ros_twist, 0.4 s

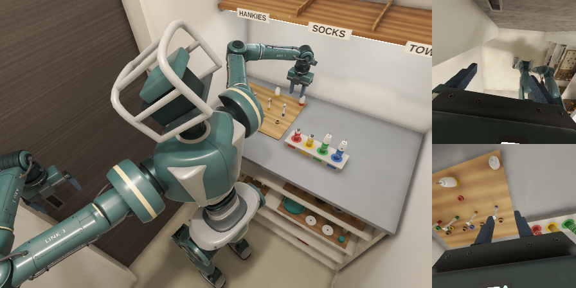R 83 -670 166, 0 0 -100, -99 -10 0, 44. L 311 402 251, 0 0 -100, 0 -100 0, 110. Base. Camera -375 241 943, 51 -40 -76, -69 -72 -9

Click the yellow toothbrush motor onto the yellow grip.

right_twist: {linear: {x: 0.205, y: -0.106, z: -0.032}, angular: {x: 0.00, y: 0.00, z: 0.00}}
right_gripper: {position: 0.044}
left_twist: {linear: {x: 0.000, y: 0.000, z: 0.000}, angular: {x: 0.00, y: 0.00, z: 0.00}}
left_gripper: {position: 0.110}
cmd_vel: {linear: {x: 0.000, y: 0.000}, angular: {z: 0.000}}
